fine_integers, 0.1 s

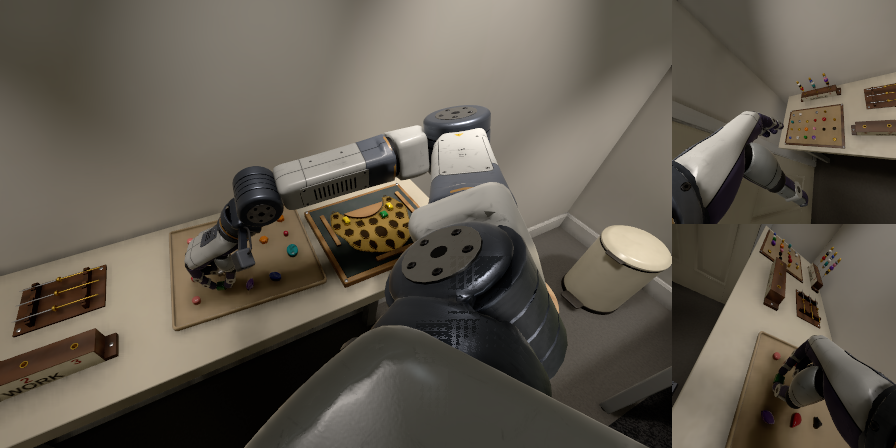R 461 -254 43, 0 0 -100, 79 61 0, 5, tips 15 33 124, 15 61 126, 6 44 72, -9 40 64, -21 40 57. L 568 261 378, 0 0 -100, -100 0 0, 96, tips 15 12 123, 21 -106 124, 4 -106 125, -13 -107 122, -28 -104 102. Head -59 46. Camera 91 -69 567, 36 -60 -72, -86 -51 0
46150,-25409,4325,-13892,-28161,8,469,1510,3273,12416,1539,6093,12568,607,4391,7194,-947,4017,6373,-2109,3950,5740,56824,26137,37793,22216,-22205,-3,9600,1509,1201,12308,2107,-10566,12423,400,-10619,12530,-1251,-10691,12154,-2811,-10437,10222,-10299,8021

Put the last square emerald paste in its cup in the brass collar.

45756,-26112,4925,-13768,-28221,8,130,1519,3538,12353,1545,5840,12449,599,4381,7173,-953,4028,6362,-2091,3947,5727,56831,26131,37794,22210,-22211,-4,9600,1509,1202,12308,2107,-10566,12423,400,-10619,12530,-1251,-10691,12154,-2811,-10437,10222,-10272,8022
